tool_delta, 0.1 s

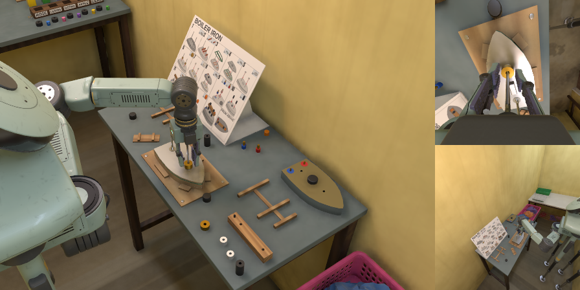R -86 951 999, 0 100 1, -95 0 -31, 31. Base. Camera 1023, 0 67 75, 100 0 0

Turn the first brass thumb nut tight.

R501500500500500442500 B500500500
